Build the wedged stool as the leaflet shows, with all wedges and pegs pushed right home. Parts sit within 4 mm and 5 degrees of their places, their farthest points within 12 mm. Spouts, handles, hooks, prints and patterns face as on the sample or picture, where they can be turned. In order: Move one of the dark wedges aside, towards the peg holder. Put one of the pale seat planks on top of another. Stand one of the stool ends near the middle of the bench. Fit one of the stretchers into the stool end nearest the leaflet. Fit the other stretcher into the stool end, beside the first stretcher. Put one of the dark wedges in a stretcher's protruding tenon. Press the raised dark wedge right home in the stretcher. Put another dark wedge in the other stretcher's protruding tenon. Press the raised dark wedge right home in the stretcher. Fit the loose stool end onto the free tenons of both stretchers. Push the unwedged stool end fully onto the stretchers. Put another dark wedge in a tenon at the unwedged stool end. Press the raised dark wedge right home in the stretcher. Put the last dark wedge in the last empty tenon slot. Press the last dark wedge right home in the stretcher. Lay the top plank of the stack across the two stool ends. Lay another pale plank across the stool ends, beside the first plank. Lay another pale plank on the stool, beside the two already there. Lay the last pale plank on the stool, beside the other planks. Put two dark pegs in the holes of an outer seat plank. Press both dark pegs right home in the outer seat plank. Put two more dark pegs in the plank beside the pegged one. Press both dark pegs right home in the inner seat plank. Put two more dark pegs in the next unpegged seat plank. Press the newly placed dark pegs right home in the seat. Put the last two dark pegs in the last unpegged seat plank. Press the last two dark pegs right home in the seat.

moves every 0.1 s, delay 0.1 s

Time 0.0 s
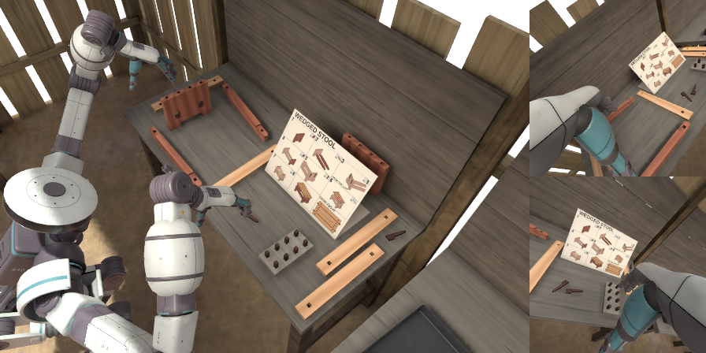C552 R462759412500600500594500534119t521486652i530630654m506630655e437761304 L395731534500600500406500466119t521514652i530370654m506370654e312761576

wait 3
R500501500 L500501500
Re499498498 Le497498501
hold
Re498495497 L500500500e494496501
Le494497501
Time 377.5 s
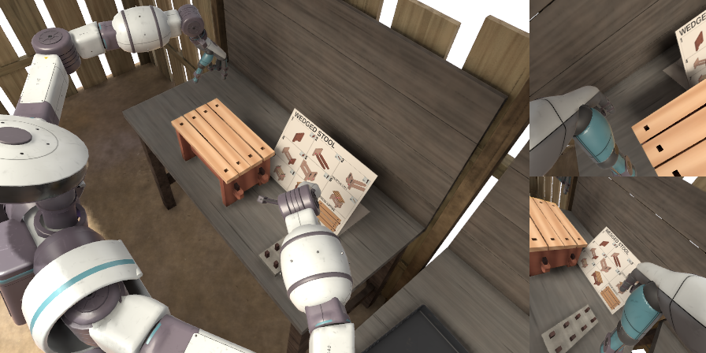C552 R524757412502600500541499591072t521494653i521619655m508554593e524699274 L441755570473594480424467445076t522506653i522375654m508445593e330690522

R494527498501485497500t500510500i500490500 L523499460499512497500t500490500i500510501e502500500
R493530497501483496500t500510500i500490500 L527500454499513496500t500490500i500510500e506499501
R493532497501482496500t500510500i500489500 L528500452499514496500t500489500i500509500e508500501
R493532497500482496500t500511500i500489500 L528500452499514496500t500489500i500510500e510501501
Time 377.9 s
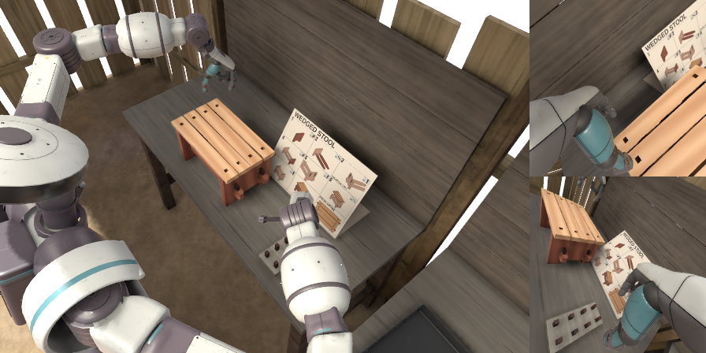C552 R521769411507600502520497598052t521508653i522605654m508554593e523703272 L452755552475595484414470459056t522493653i521388655m508445593e331691522

R493531497500482496500t500511500i500490500 L528499453499514496500t500489500i500510500e512501501
R492532497501482496500t500511500i500490500 L528501452499514496500t500490500i500510500e516502502
R492533497501482496500t500510500i501490500 L528501452499514496500t500491500i500510500e517502502
R493532497501482496500t500509500i501489500 L528500452499514496500t500492500i501510500e519502501
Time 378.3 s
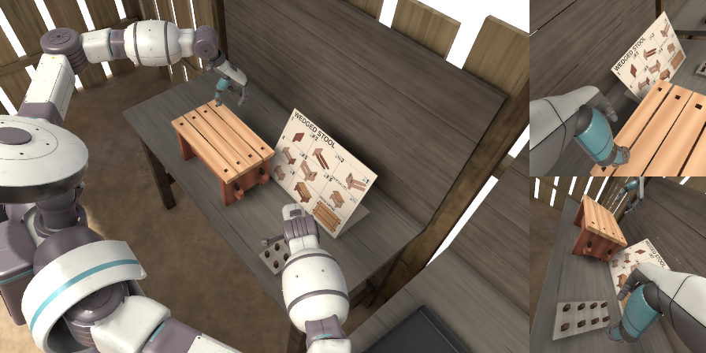C552 R518783410513599505492496600031t521521653i522592655m508554593e522706271 L464755532477597489406475479036t522479653i522401655m508445593e337691523

R494531498501481496500t500509500i501489500 L528498453499514496500t500492500i501511500e520502501
R493532497500482496500t500509500i500496500 L527500452499514496500t500491500i501511500e523502501
R493534496500483496500t500509500i500496500 L527502453499514497500t500491500i501511500e524504500
R495529498501484496500t501502499i501495499m500500499 L528498453499514496500t500492500i500506500e526502499
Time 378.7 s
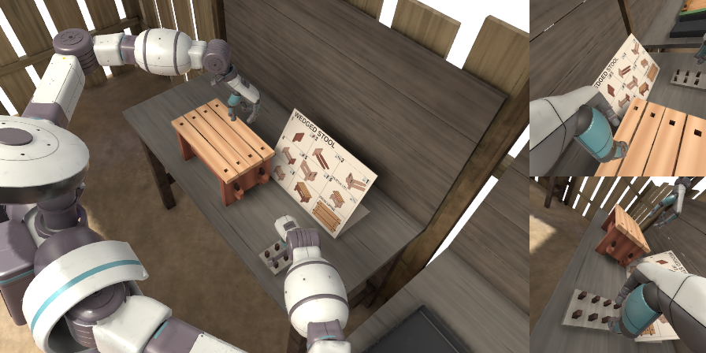C552 R515797409517598509466497594015t521533653i523582655m508554593e523710273 L475756511480598493402480499019t521469653i523414655m508445593e346692523

R495527498500487497500t500499500i500499500m500500499 L527501453499514496500t500497500i500505500e527503499
R495526497500490499500t500501500i500500501m500500501 L525508453499514496500t500501500e528507499
R499515500500494499500t500504499i500497499m500500499 L526509456499513496500t500496498i501508498m500500499e528508497
R499508500t501513497i502487496m500500497 L525514458499513496500t500498500i500501500m500501500e529510496
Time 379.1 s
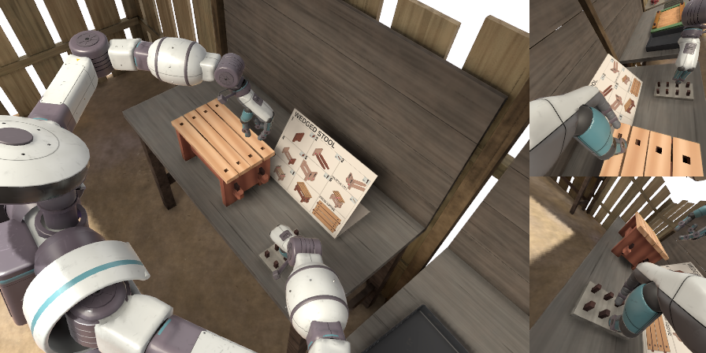C552 R514808408518597513449498586012t522535653i523579655m508554593e523713276 L487756492484599496403486520011t522465653i523421655m508445593e358693523

R499505500500499500500t500501500i500501500m500500501 L523525460499512497500e528514496
Rt500501500i500499500m500500501 L522532462499511497500e529518495
Rt500507498i501493498m500500497 L522532463499511497500e529519493
Rt500498501i500502501m500500501 L521532463499511496500e529520492
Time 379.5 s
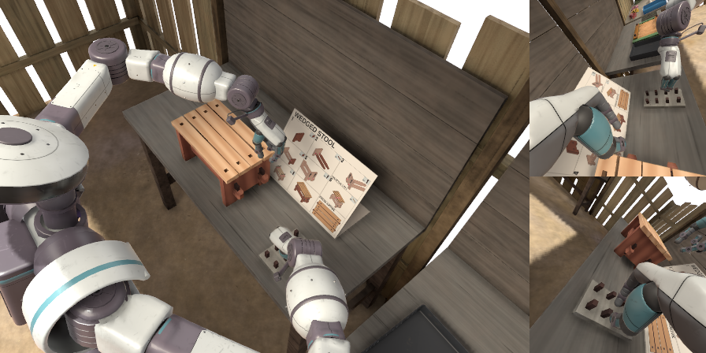C552 R514810408519597513448498585003t522540652i524574653m508554592e523714277 L497767475488599498408490537008t522463653i523422655m508446593e371699521

Ri499507502m500500502 L521534462499511496500e529522491
L521534462500511496500e531523489
L522533463500511497500e531522487
L521534463500512497500e531523485
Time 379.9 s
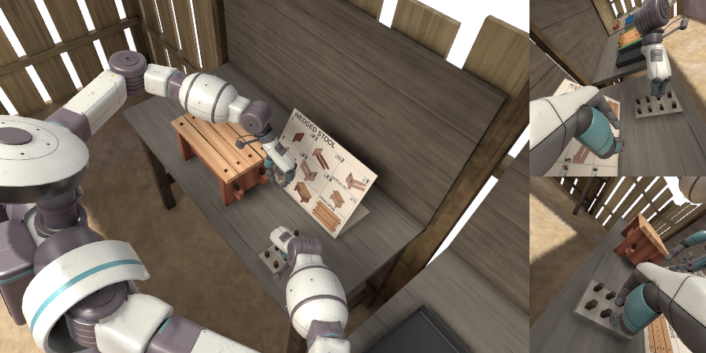C552 R514809408519597513448498585007t522538653i524578655m509554593e523714277 L507781459493600499415494552008t522463653i523422655m508446593e384708517

Rt500499500 L521534463499511496500e530524484
L522533463499511496500e530524482
L521533464500511497500
L519532467500510497500
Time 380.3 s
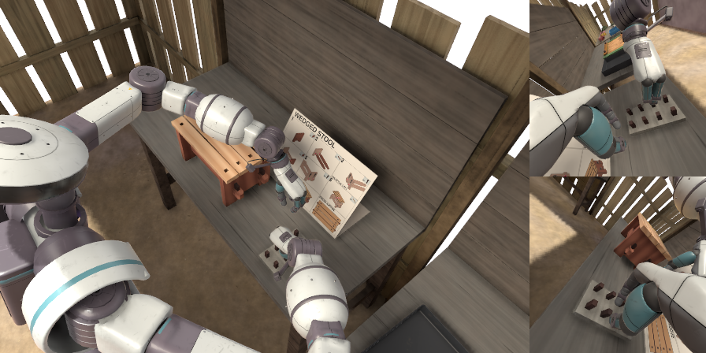C552 R514809408519597513448498585008t522538653i524578655m509554593e523714277 L517796443497600499425498566008t522463653i523422655m508446593e398718510

L515529473500508497500
L511524480500506497500
L506516489
L502510495500501499500
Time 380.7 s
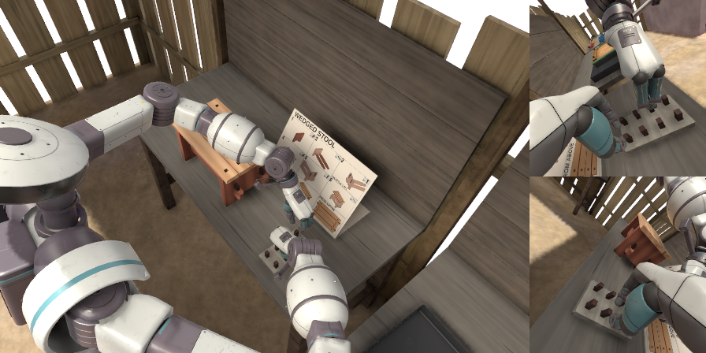C552 R514809408518597513448498585008t522538653i524578655m509554593e523714277 L523807432500600499432501574008t522463653i523422655m508446593e407727502

L501505499e502500499
hold
hold
hold
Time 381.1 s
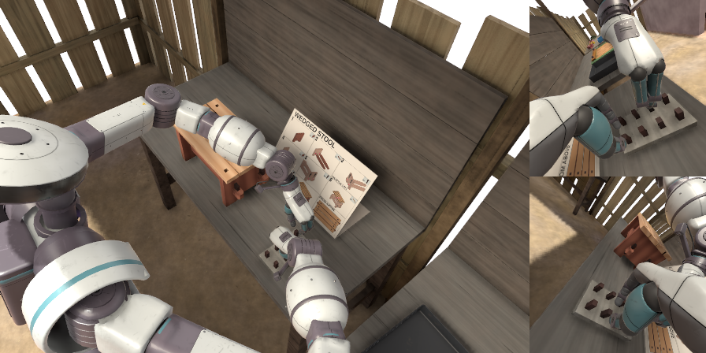C552 R514809408519597513448498585008t522538653i524578655m509554593e523714277 L523809432500600499433501574008t522463653i523422655m508446593e409728501

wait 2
R500502500 L499502500
R500504500 L500504500
R500508500 L500508500
R500511500 L500511500
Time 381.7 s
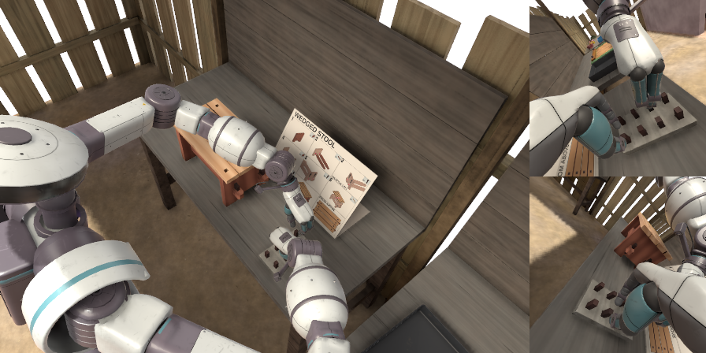C552 R514811408518597513448498585008t522538653i524578655m509554593e523714277 L523810432500600499432501574008t522463653i523422655m508446593e408729501

R500513500 L499513500
R501512500500499500500 L500512500
R501509500 L500509500
R500506500 L500506500
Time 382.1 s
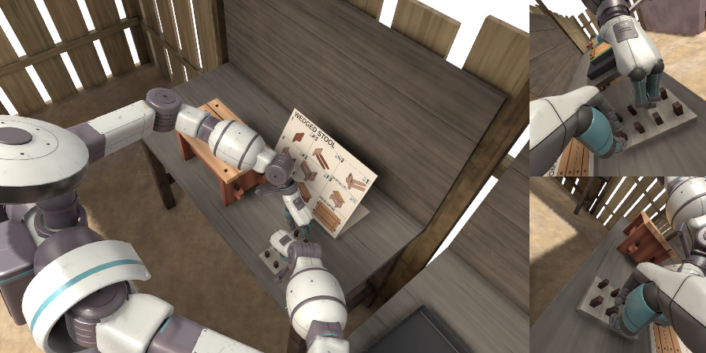C552 R514816408518597513447498585008t522538653i524578655m509554593e524717278 L523815431500600499433501574008t522463653i523422655m508446593e408732500

hold
R500501500
Rt500501500i500499500 Lt500498500i501503500
R500500500t499504500i500496500 Lt500495500i501506500
Lt500495500i501506500
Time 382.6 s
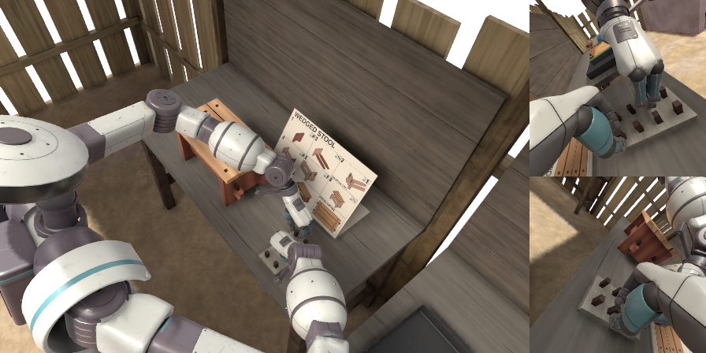C552 R514817408518597514447498585008t522538653i524578655m509554593e523717278 L523816431500600499432501574008t522462653i524422655m508446593e408733499

Rt500504500i501495500 Lt500495500i501506500
Rt500504500i500496500 Lt500495500i501506500
Ri500496500 Lt500497499i500504499
Rt500499500i500499500 Lt500491497i501509496m500500497
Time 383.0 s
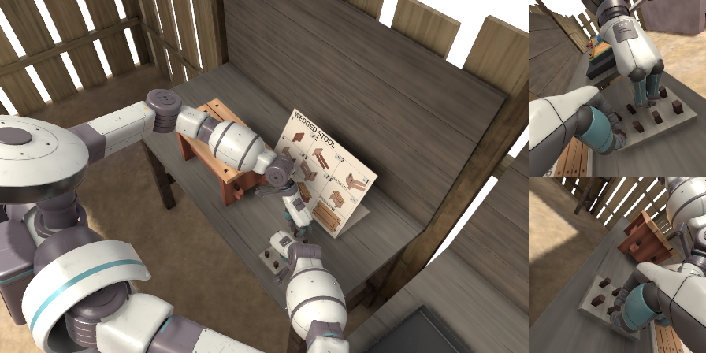C552 R514817408518597514447498585001t521542653i524573655m509554593e523717278 L523816432500600499432501574000t522458654i525428656m508446593e408733500

Rt501505498i501493497m500500498 L500501501t501485495i502515494m500501496
Rt502512496i502488495m500499496 Lt502484495i503516494m500500496
Rt502516495i503486495 L500500500t502484495i503516494m500500496
Rm500500496 Lm500500496
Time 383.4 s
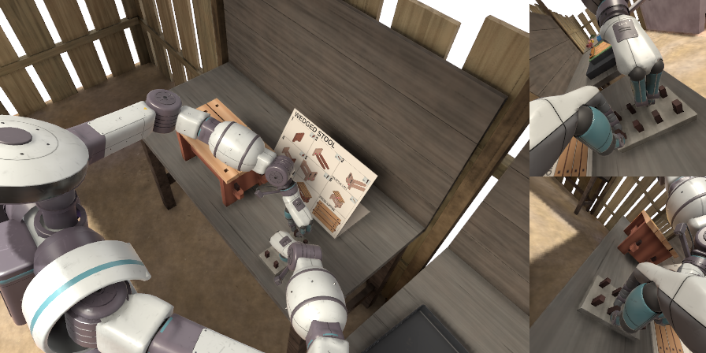C552 R514817408518597514447498585000t521543653i524571654m509554591e523717278 L523816432500600499432501574000t521456653i524430655m508447589e408733500

Rm500500496 Lm500500496
Rm500500496 Lm500500496
Ri501486495m500500496
Lt503484495m501500496
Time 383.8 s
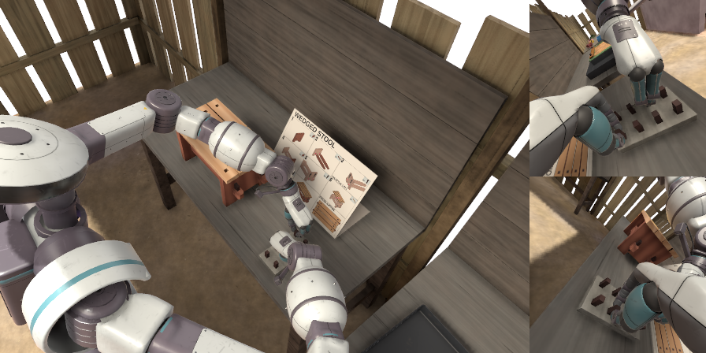C552 R514817408518597514447498585000t521544652i526571654m509554586e523717278 L523816432500600499432501574000t521456653i525430655m508446584e408733500

Rt502513496m500500496
hold
Rm500501497 Lm500499498
hold
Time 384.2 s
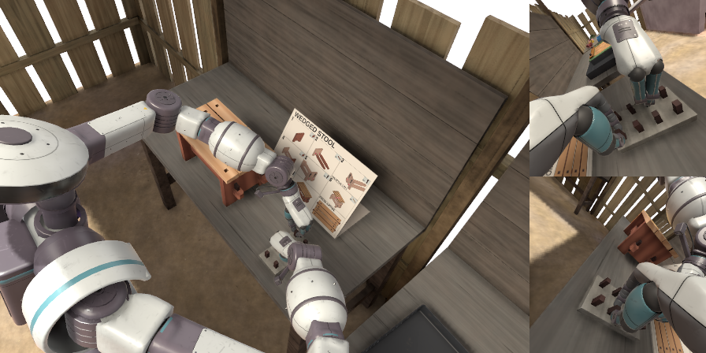C552 R514817408518597514447498585000t521544652i524571654m509554581e523717278 L523816432500600499432501574000t521456653i525430655m509446580e408733500

hold
Rm500501499 L500497499
L500494500
L500488501
L499482502e500487505
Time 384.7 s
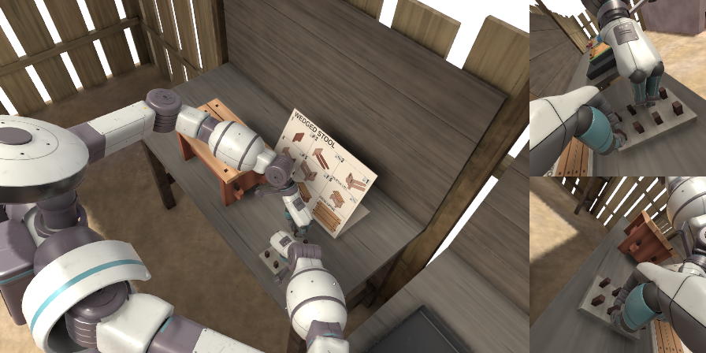C552 R514817408518597514447498585000t521544652i524571654m509556579e523717278 L523815431500600499433501574000t521456653i525430655m509445579e408732500

R500498500 L495474505
R500494500 L489468510
R500488501e501492498 L480466517
R499481502e501490497 L474464524
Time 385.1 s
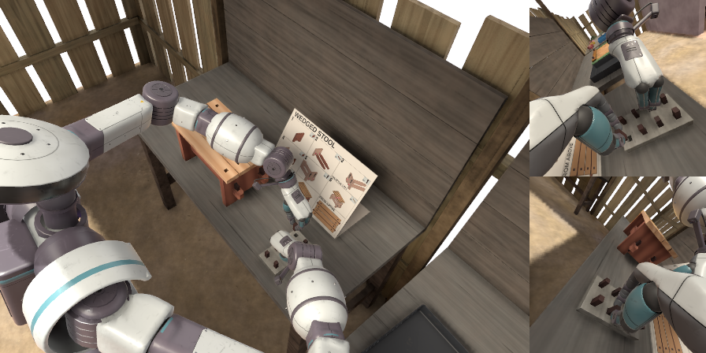C552 R514816408518597514447498585000t521544652i524571654m509556579e523717278 L521805434501600499433501574000t521456653i525430655m509445579e405726504

R496473506501500500500e501489499 L470464528
R492468511 L468466530
R487463519 L467466530e462480519
R482461526 L467467531e461480518
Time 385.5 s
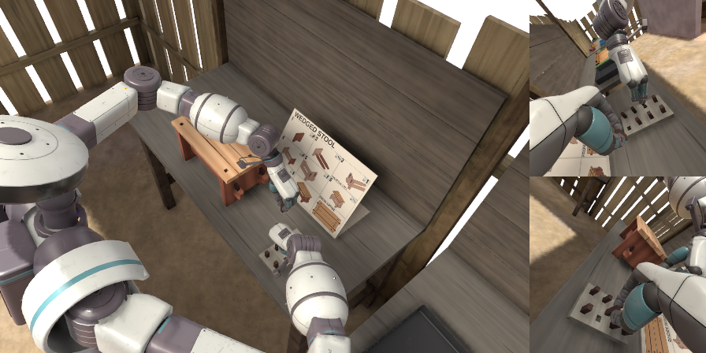C552 R512805411518597515447497585000t521544652i524571654m509556579e524712278 L508790445501600499432501574000t521456653i525430655m509445579e391718513

R479459531 L467466531e461481515
R478460533 L467467531e460484513
R478459533500499500500 L468466531e460484511
R477461532 L467467531t504484495m500499500e460485509
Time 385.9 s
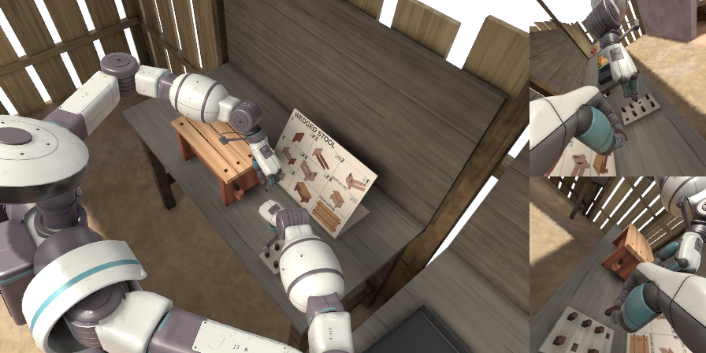C552 R504788424518597515447497585000t521544652i524571654m509556579e528708287 L494775458501600499432501574000t521456653i525430655m509445579e373710519

R477460533 L466469531499500501500e459486507
R477460534 L465475533e458489506
R476463533 L463484535e456493504
R475466534 L462490537e455496502
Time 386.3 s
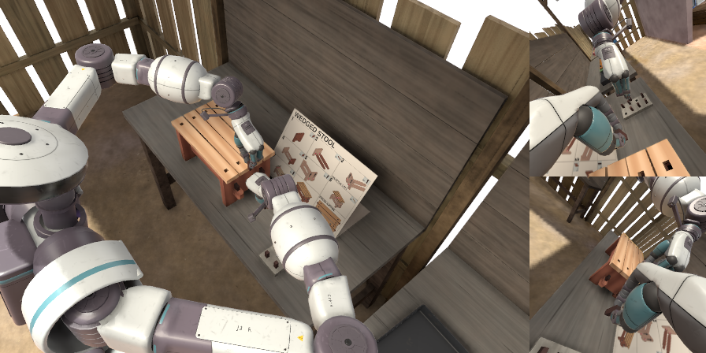C552 R494771438518597515447497585000t521544652i524571654m509556579e532702302 L480762471501600499432502574000t522456653i525430655m509444579e355704523

R473472536501499500500 L460494538500499500500e454496499
R469483536 L459500538e454498497
R465491537 L459500538e456498496
R462499538501499500500 L459499538e458497495
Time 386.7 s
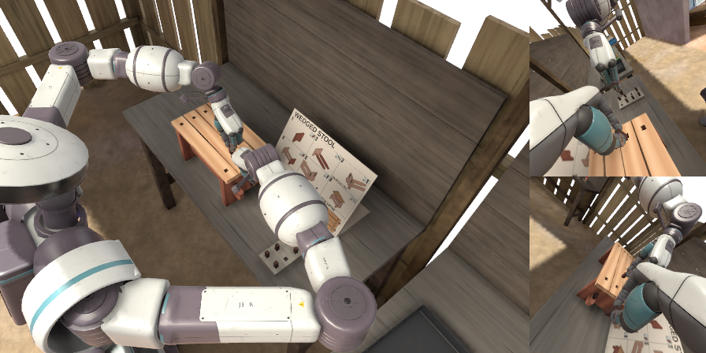C552 R482759453518597515446497584000t521544652i524571654m509556579e533697321 L463760487501600499432502573000t522456653i525430655m509444579e335703522

R462506537501499501500 L458501538e460498493
R465505534 L459499539e463497492
R472507527 L459499538e464496491
R480512518 L459502537499499501500e467497491
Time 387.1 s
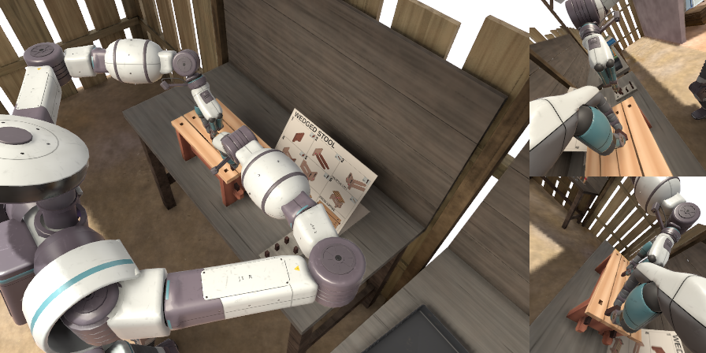C552 R466759469517597516445496584000t521544652i524571654m509556579e531698342 L445759503502600498432502573000t522456653i525430655m509444579e317701519

R490508510 L460499538
R496507503 L460499537
L462501535
L465503532
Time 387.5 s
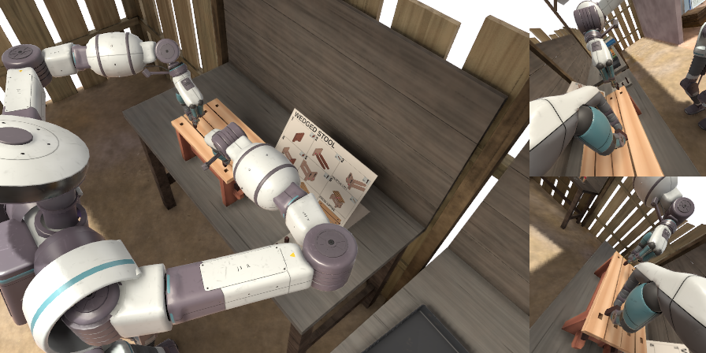C552 R460764474517597516445496584000t521544652i524571654m509556579e529702350 L427760519502600497431503572000t522456653i525430655m509444579e304700515

R501500500 L471507526
L480508519
L489508510
L497506504
